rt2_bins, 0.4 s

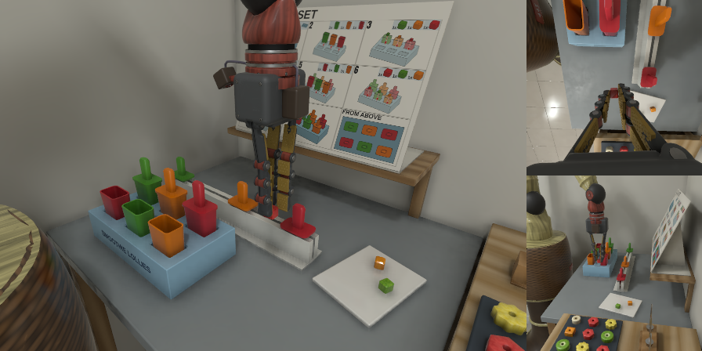R 412 -215 171, 1 -2 -100, 100 -2 1, 17. Camera 74 -431 394, 75 51 -42, 57 -82 1

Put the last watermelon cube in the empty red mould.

0 101 200 128 128 128 124 223
